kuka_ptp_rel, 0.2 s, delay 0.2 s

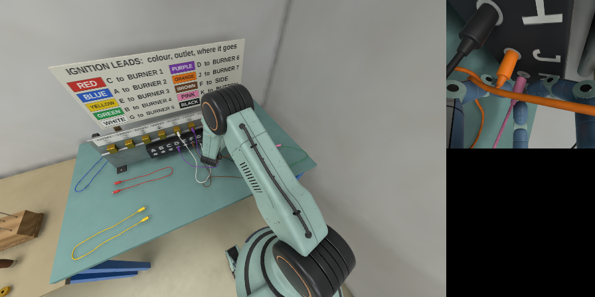R joints -11 51 111 49 -58 23, 612 -40 889, 76 -50 -42, -2 -65 76, 20, tips 0 -19 133, 15 8 132, -15 9 133. Torso joints 301. Base. Camera 40 181 1547, 57 -24 -78, -38 -92 0

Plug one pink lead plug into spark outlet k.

PTP_REL {A1 3.34, A2 -0.46, A3 2.65, A4 -12.24, A5 -1.14, A6 7.42}
GRIP(19.5)
